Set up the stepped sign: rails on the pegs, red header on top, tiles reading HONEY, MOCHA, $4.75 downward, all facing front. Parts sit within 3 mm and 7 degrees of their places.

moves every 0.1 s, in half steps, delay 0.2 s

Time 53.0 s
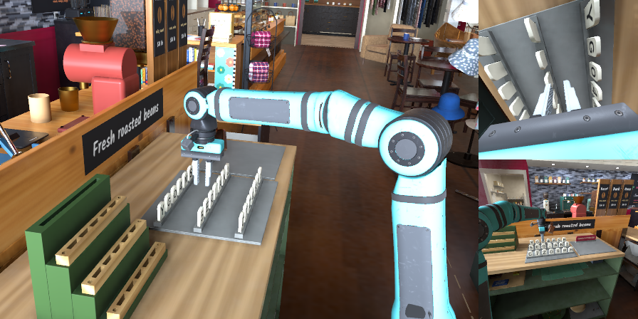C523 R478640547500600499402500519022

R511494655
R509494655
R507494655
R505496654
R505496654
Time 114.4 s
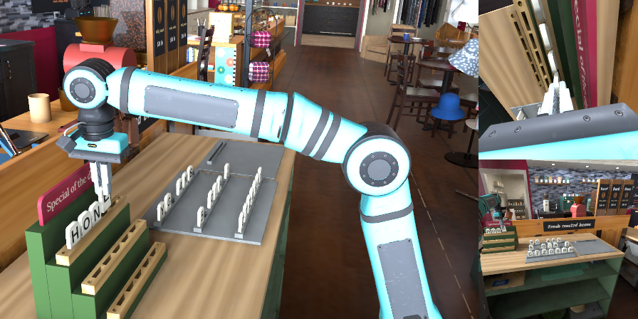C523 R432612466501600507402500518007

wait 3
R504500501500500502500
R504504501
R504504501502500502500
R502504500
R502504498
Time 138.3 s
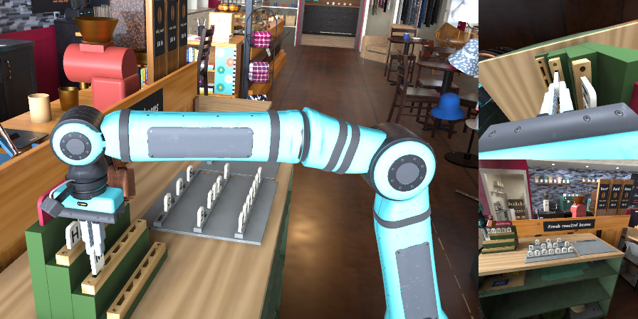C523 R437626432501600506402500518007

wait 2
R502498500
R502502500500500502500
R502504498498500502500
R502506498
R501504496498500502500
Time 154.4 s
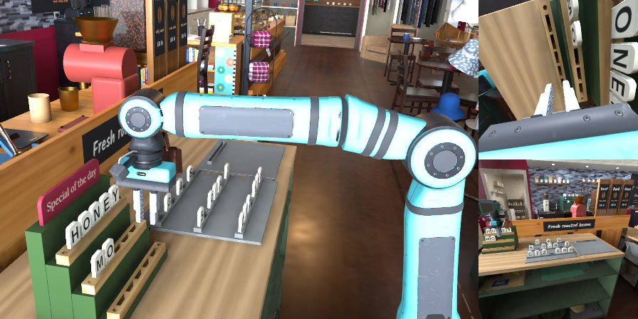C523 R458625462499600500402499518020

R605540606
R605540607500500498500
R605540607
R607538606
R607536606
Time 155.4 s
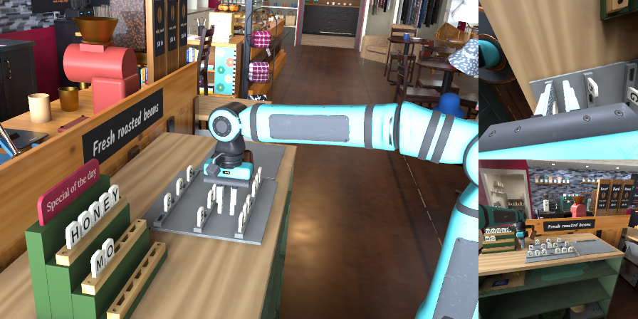C523 R498640504499600499402500518020

R522506520
hold
hold
hold
hold
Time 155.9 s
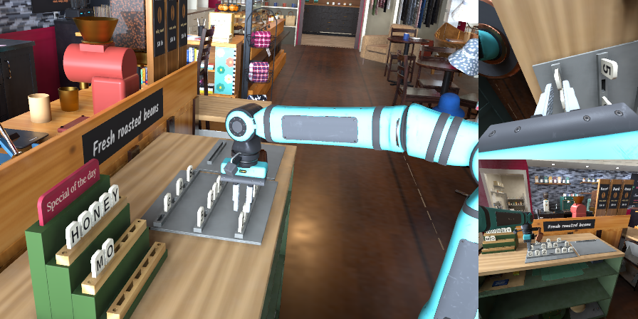C523 R506643513500600499402500518020

hold
hold
R500498498
hold
hold
R502498498
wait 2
R502510498
R502522498
R502530498
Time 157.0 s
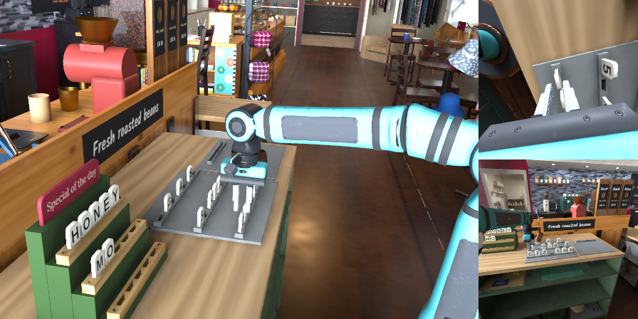C523 R506643512500600500402500518020

R500530498
R500524500
R502516500
R502508500
hold
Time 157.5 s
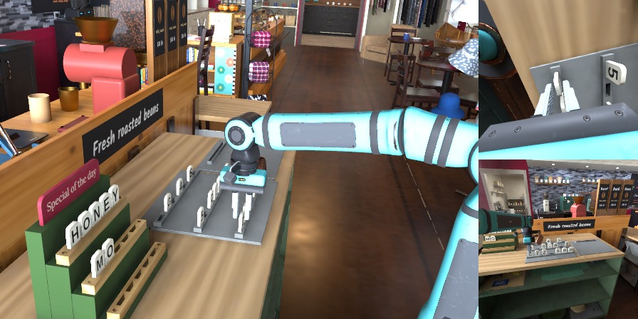C523 R506648512500600500402500518020

hold
R502498500500500500480
hold
hold
hold
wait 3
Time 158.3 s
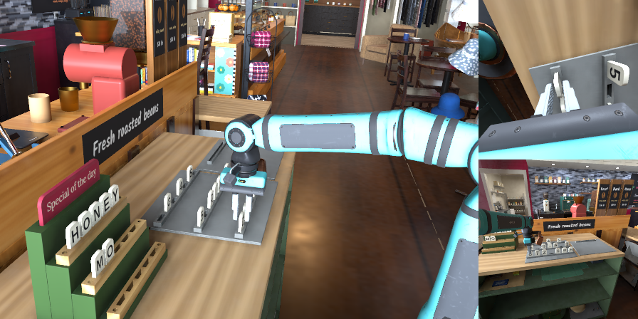C523 R506649512500600500402500518014

hold
R502496498
R502484498
R499468496
R490452492
R478442482
R452440460502500500500
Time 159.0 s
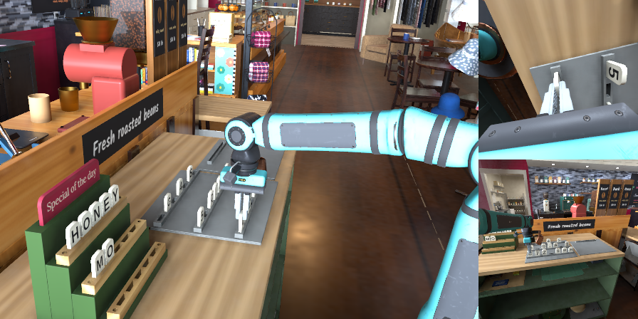C523 R506648512500600500402500518007

R430440440
R410446423502500500500
R402452415502500500500
R399458409502500500500
R398462405502500500500
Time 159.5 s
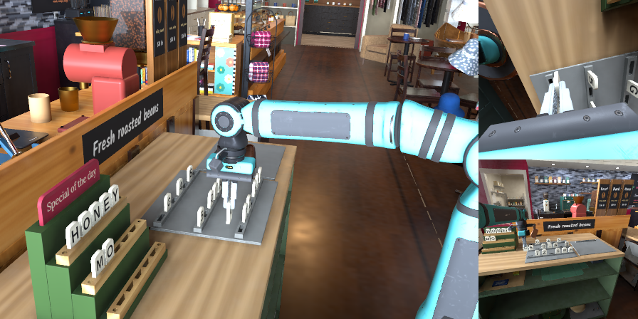C523 R496636504500600501402500518007

R400466403502500500500
R400468403502500502500
R399470402502500502500
R399470402502500502500
R399474402502498500500
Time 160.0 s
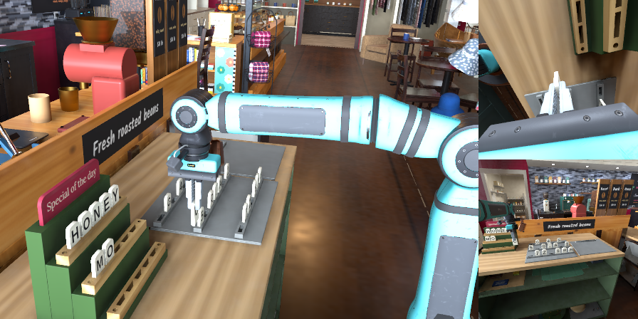C523 R476629486501600503402501519007

R399476402502498500500
R401482401502500500500
R404486405502500500500
R414496415
R429502431
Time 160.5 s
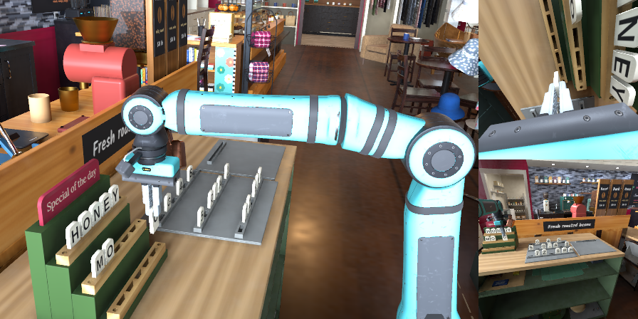C523 R455624467501600506402500518007

R452510453500500502500
R472514473
hold
R497506495
hold
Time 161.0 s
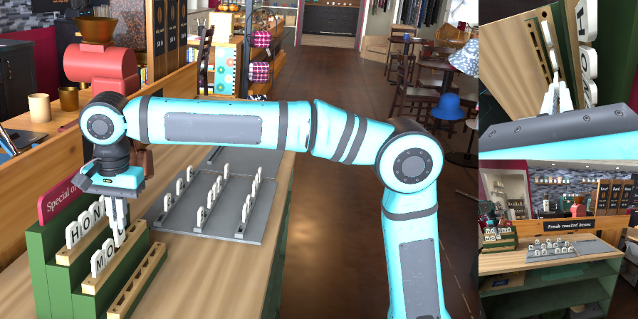C523 R442625454502600507402500518007

hold
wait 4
R505496503
hold
hold
hold
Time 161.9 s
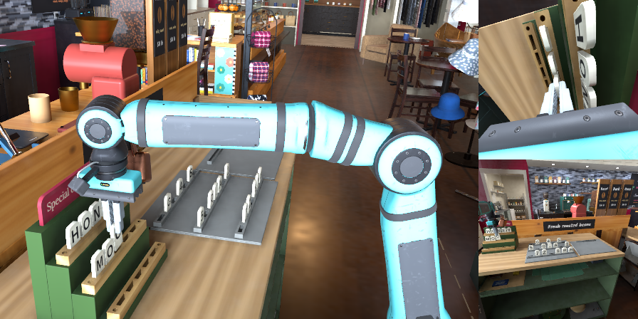C523 R441626453501600507402500518007

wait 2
R502502502500500502500
R502506500
R502506500
R502506500498500502500
R502506502493500504500
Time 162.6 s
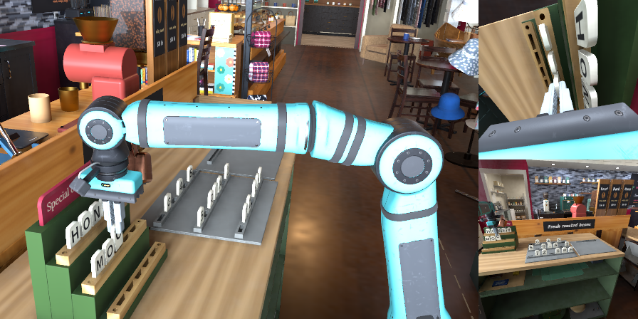C523 R441627453501600507402499518007

R503508504488500502500
R503510505488500502500
R505510505
R505512503
R504510501
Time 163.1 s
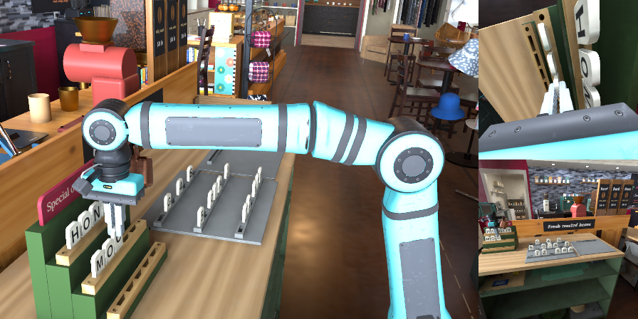C523 R441629454499600502402499518007

hold
hold
hold
hold
R502498500500500500513
hold
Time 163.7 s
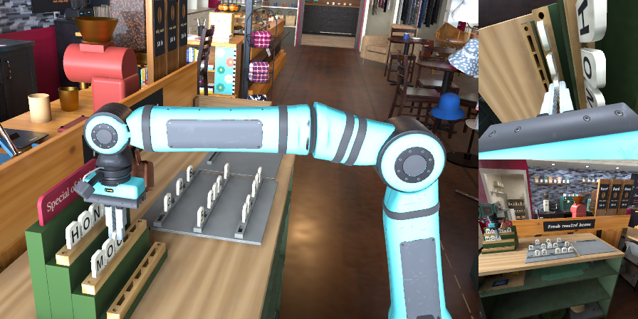C523 R441631454499600501402499518007

hold
hold
R502490502
R502476502
R505462505
R511454514
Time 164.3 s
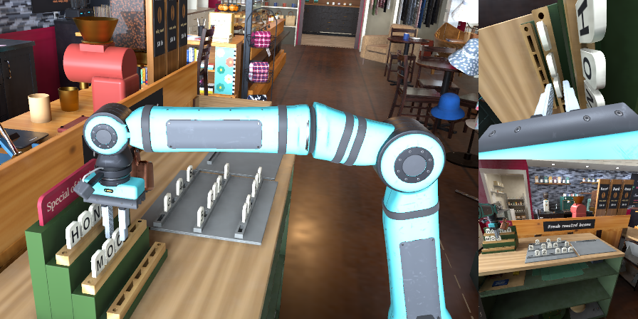C523 R441631454499600501402499518020

R523454534
R541466568
R559478597
R571490617
R578500626
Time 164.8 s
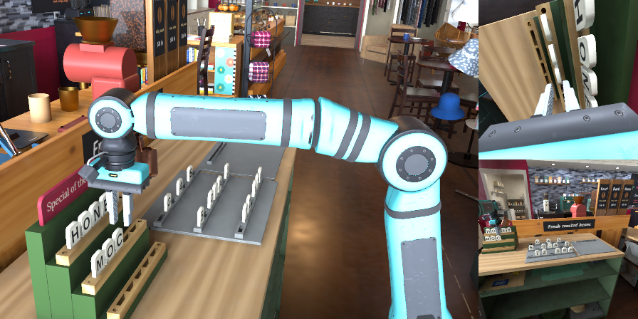C523 R444624458499600501402499518020

R579508630500500500500
R579512632
R580516634
R580518634
R581520633
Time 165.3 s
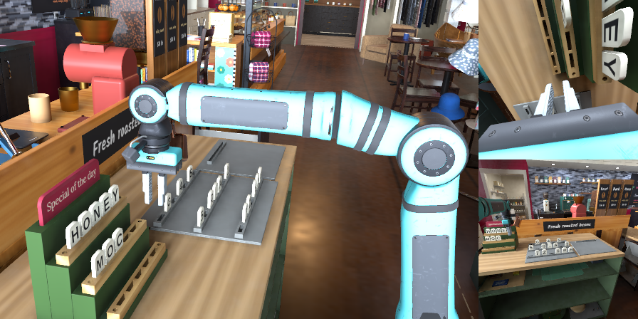C523 R458624483499600500402499518020

R579520632
R579520632
R579522632
R579524632500500498500
R579522632
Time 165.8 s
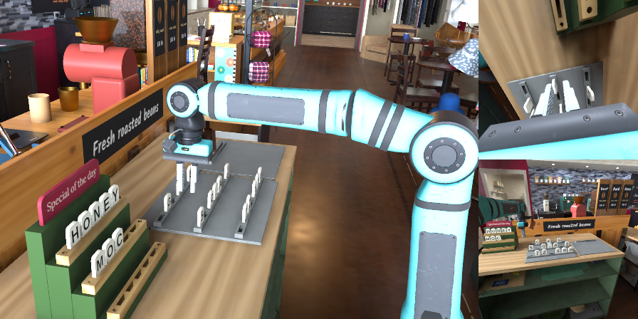C523 R473628509499600500402499518020

R579522632
R579522632
R579522632
R579522632
R579522632
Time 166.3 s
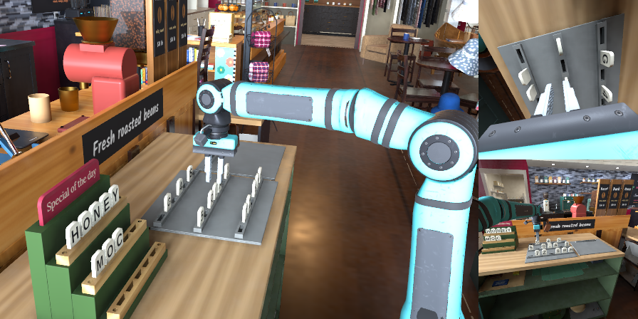C523 R488633535499600499402499518020

R579520634
R579520634
R579518632
R579520632
R576516628
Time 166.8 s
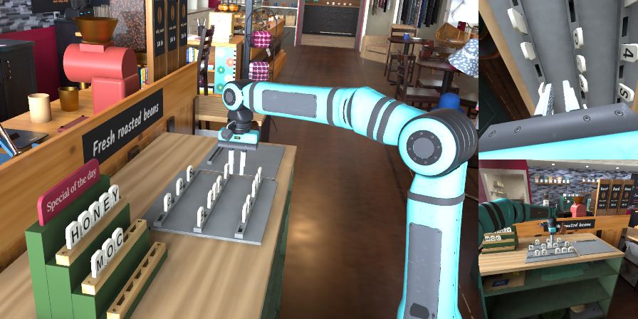C523 R504637562499600499402499518020

R570516617
R559514599
R544512573
R529510548
hold
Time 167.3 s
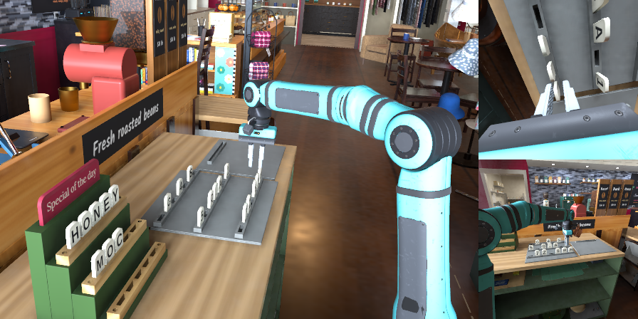C523 R518641586499600499402499518020

hold
hold
hold
hold
R500498498
hold
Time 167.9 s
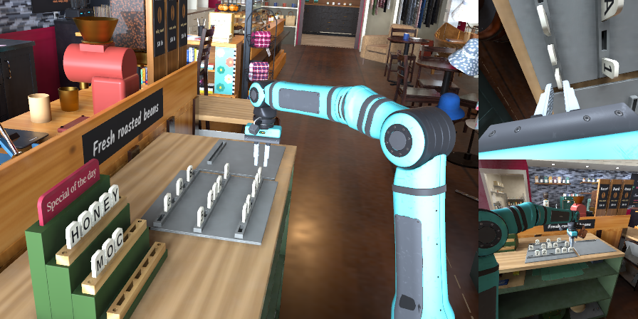C523 R522643592500600500402500518020

R497498494
R497498494
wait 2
R500500498
R500510498
R499522496
R499528496
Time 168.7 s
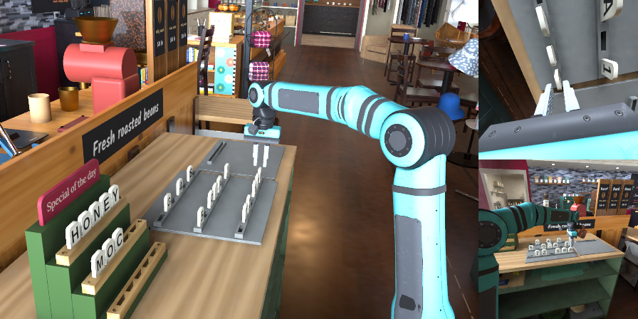C523 R521643592500600500402500518020

R499528496
R500522498
R500514498
hold
hold
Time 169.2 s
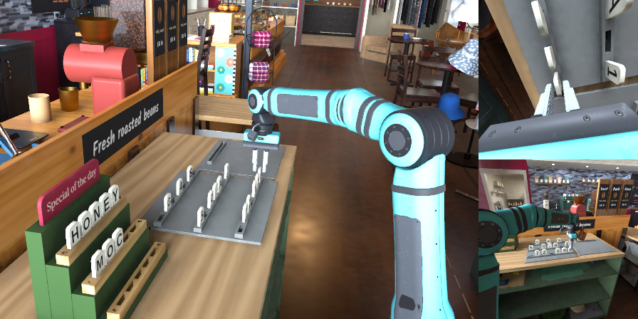C523 R521648592500600500402500518020

hold
R502498498500500500480
hold
hold
hold
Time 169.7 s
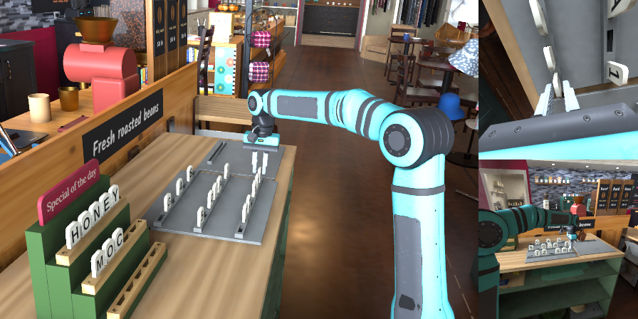C523 R521649592500600500402500518018

R501488496
R501474496
R499444494
R495408493
R484384481
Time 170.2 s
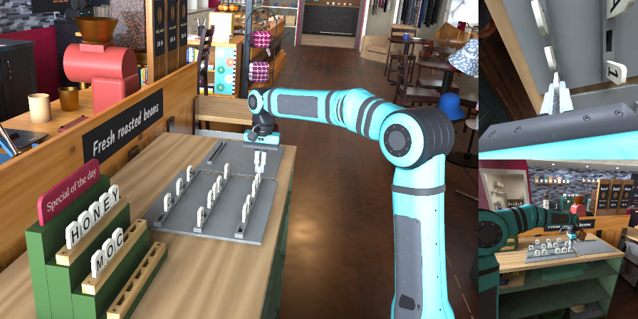C523 R521647592500600500402500518007

R471378465
R454394439502500498500
R438420416
R425446394502500500500
R419470381
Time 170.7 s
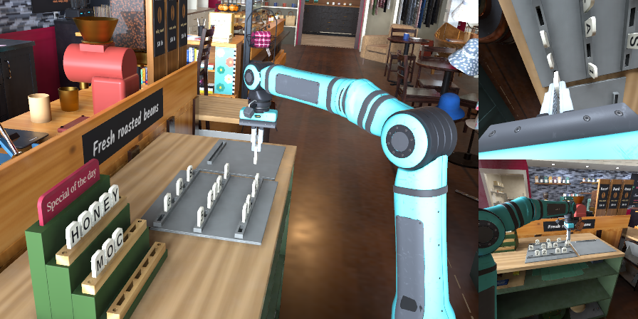C523 R516627586500600500402500518007

R417486373502500502500
R416496369
R418502367502500500500
R420504367
R422502366
